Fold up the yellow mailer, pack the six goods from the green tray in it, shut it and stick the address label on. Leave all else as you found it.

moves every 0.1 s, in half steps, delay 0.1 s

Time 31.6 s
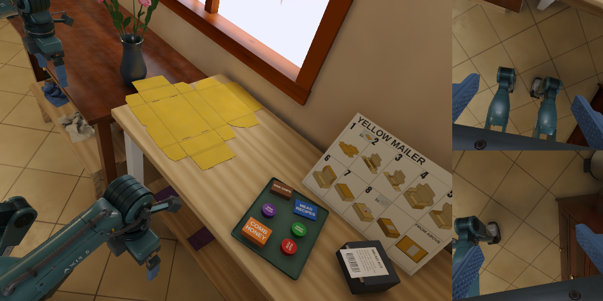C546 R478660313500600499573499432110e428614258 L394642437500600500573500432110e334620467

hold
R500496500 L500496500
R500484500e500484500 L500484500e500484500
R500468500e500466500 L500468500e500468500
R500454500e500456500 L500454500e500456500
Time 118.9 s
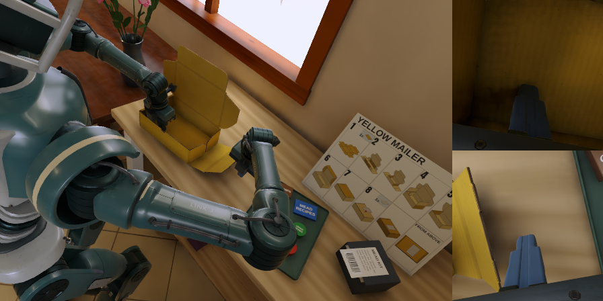C546 R545682395500596526577516438000e538617308 L474694449511598513576500435000e401627473

R503518503500500500500e500502502
hold
L500534502500500500500
hold
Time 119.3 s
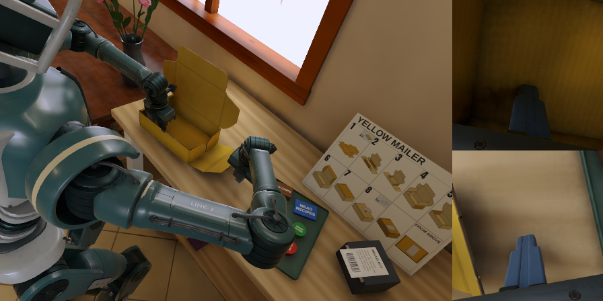C546 R545688395500596526577516438000e538618309 L474694449511599513576500435000e401627473

hold
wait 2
R503504505
hold
hold
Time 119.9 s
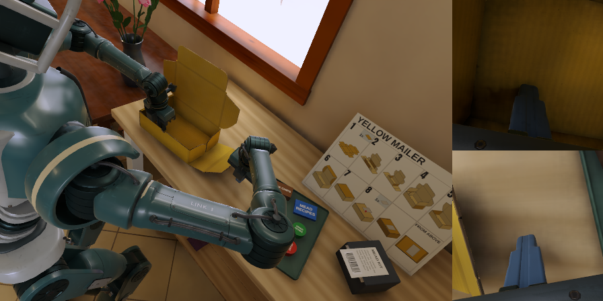C546 R545688396501596526577516438000e538618309 L474694449511598513576500435000e401627473

hold
R486498518500498500500 L500528502
R470492531500498500514 L500524502
R465476535498498498508 L500522500
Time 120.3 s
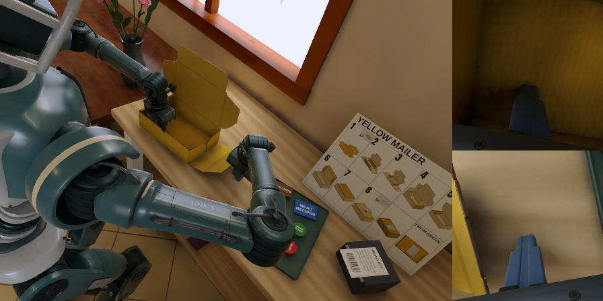C546 R543688398500596526577516439000e538618310 L474694449511599513576500435000e401627473

R470462529495500495518
R470450529494500493500
R468446532495502495520
R463452537492502500500
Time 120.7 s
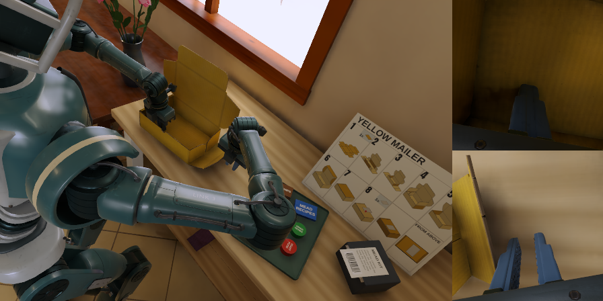C546 R536679404504597524578512438022e539616317 L474694449511598513576500435000e401627473

R461460544488502503515
R460466550485500505500
R458470551485500507508e492478582 Le498510498
R457474553485500507500
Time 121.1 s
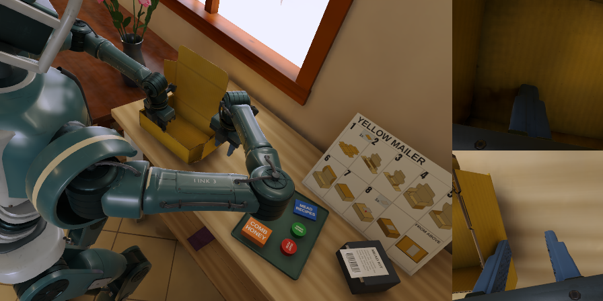C546 R527670413501599515577509437046e539612329 L474694449511598513576500435000e401627473

R455482553483500506508
R453492554484500504500
R454502551486502501513
R462520539491502498500
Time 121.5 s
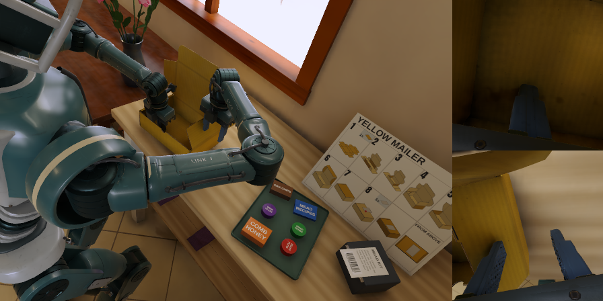C546 R517667424498600504577504436059e536609347 L474694449511598513576500435000e401627473

R470538529495500495509
R478550519
R485554516500500500489
R492558510500500500500
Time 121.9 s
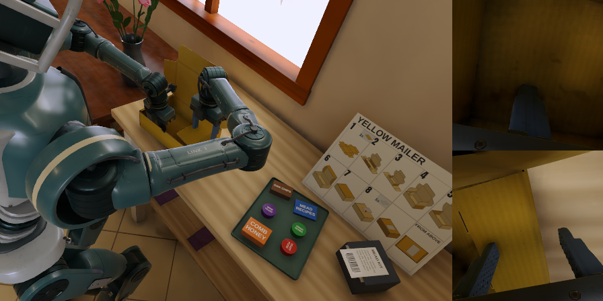C546 R511674429500600500576500436072e532611358 L474694449511598513576500435000e401627473

R495558507500498500478
R502558500
R509556494498500500481
R512550491
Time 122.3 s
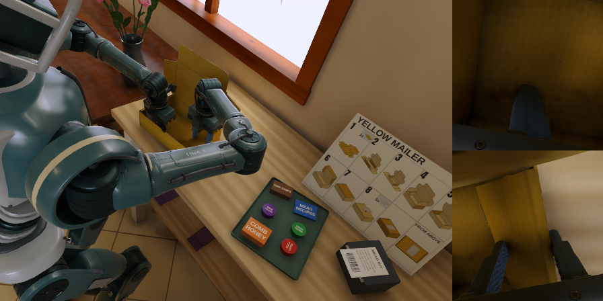C546 R511685430500600500577500436046e530617359 L474694449511598513576500435000e401627473

R510538491500500502477
R512524491
R510512491498498500482
R510508491
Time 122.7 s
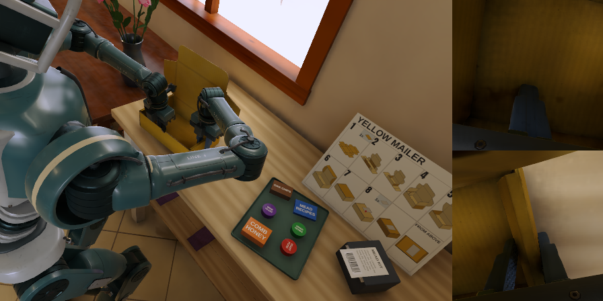C546 R513689428499600502576502436025e531619357 L474694449512598514576500435000e401627473

R512506491495500497490
R512502491495500497490
R512500491495500497490
R510500491495500495490
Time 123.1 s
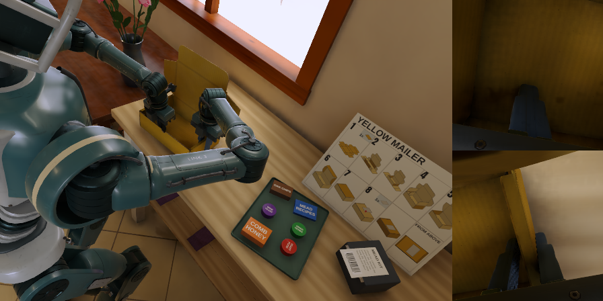C546 R514689428498600502576503436019e532619356 L474694449512598513576500435000e401627473

R509500494495498495491
R505502497495498497492
R503502497497500497493
R504502499498500498495
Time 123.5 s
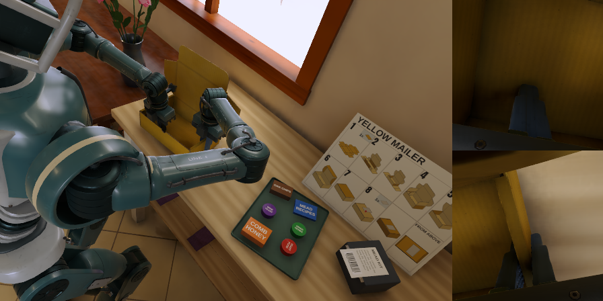C546 R515689427499600501576501435010e532619355 L474694449512598513576500435000e401627473

R502502500498498498495
hold
R502504500500498498497
R502506502510498490500
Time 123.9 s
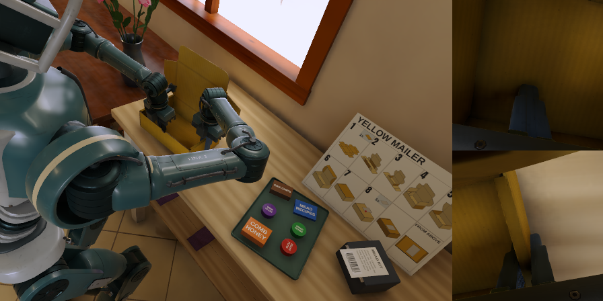C546 R515689427500600500576501435009e532619356 L474694449512598513576500435000e401627473

R505508503522498479500 L498522502
R504512501529498473504
R504514499531498473500
R502516500529498473500
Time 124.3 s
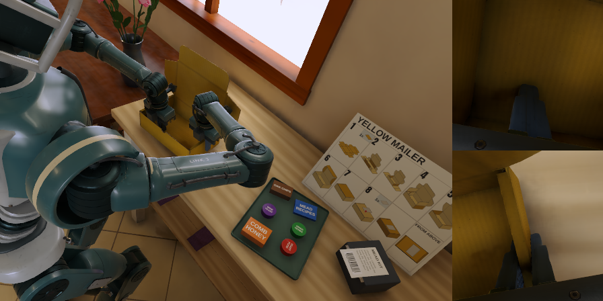C546 R516689427513598516576500435010e534618352 L474694449512598513576500435000e401627473

R502518498529498473500
R499520496525496476500
R497524495520498481500
R494532491512498489500
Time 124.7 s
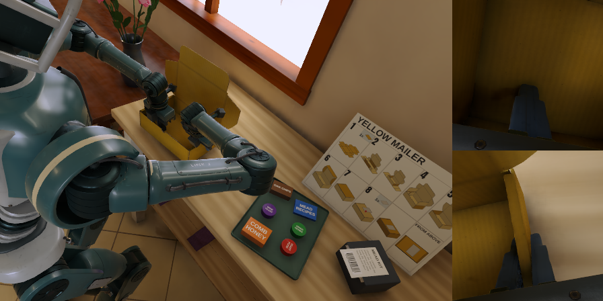C546 R517688429530589534576499435010e535619347 L474694449512599513576499435000e401627473

R491540490
R491546490
R491550490e497514505
R494552491
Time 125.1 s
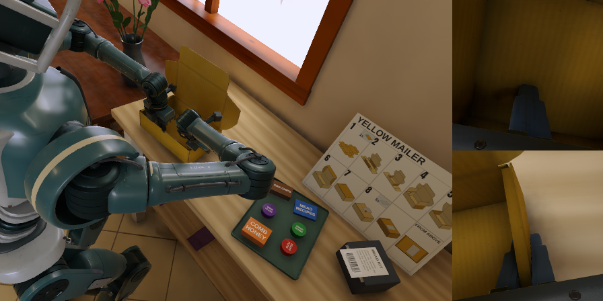C546 R517690428534586539576500435010e535621346 L474694449512598513576499435000e401627473

R494552493
R497548495
hold
hold
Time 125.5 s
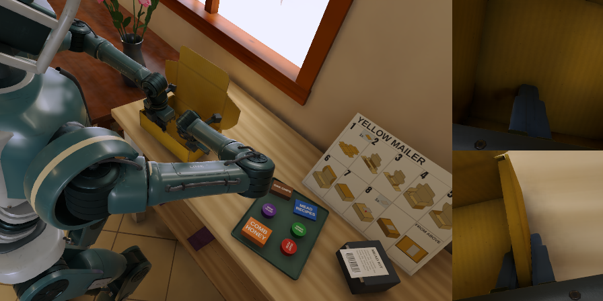C546 R516692428533587537576500435010e535621347 L474694449512598513576499435000e401627473

hold
R497538497500496498505 L499500504
R497530497 L499474504500500502514
R497522497 L500438508500500500508
R497516497 L498412511502500500519
L495406513507500494500
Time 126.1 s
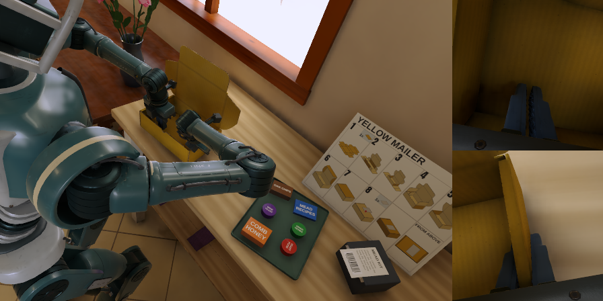C546 R516692428533587537576499435010e535621347 L474688450512598513576500435006e400624474

L489412517512500489523
L473436535517500486500
L457468553521500483500
L460508560522500481500
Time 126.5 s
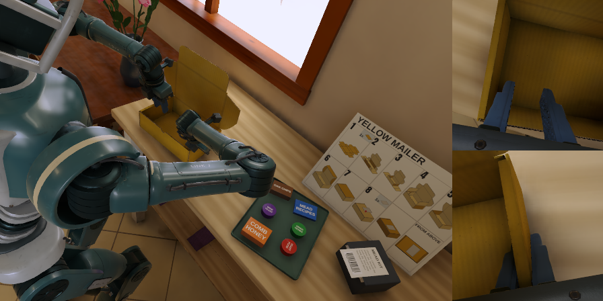C546 R516692428532587537577499436010e535621347 L471670454518596521576500435032e394615476

L475542553522500481500
L497572540517500486500
L512584526512500491496
L516582515507500494500e513532495
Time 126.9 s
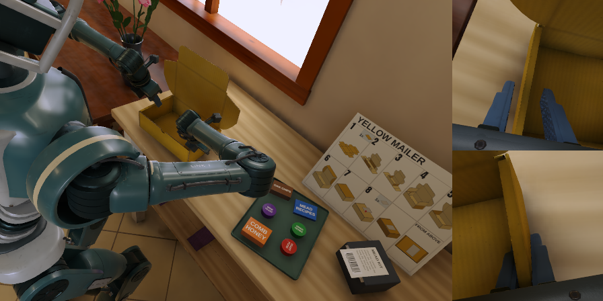C546 R516692428532587537577499436010e535621347 L466676465531589535576500435032e382619478

L510566508e509524496
L505540503e505518497
hold
hold
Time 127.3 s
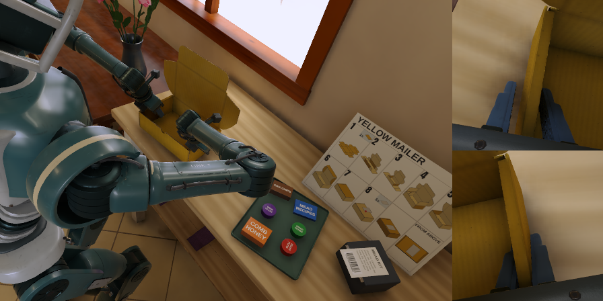C546 R516692428532587537577499436010e535621347 L468690467533587538576500435028e384625477

L500500502500500500495
hold
hold
hold
hold
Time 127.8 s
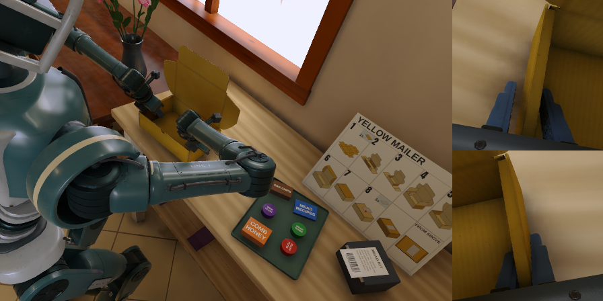C546 R516692428532587537577499436010e535621347 L468690467533587538576500435028e383625477

L500502500500500500495
hold
L500502500500500500495
hold
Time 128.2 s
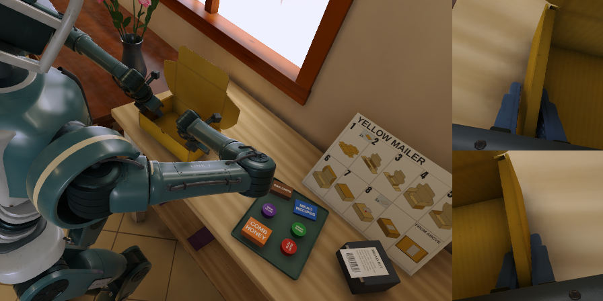C546 R516692428532587537577499436010e535621347 L468690467533586538576500435018e383625477

L500500500500500502496
hold
L502500500500500500497
hold
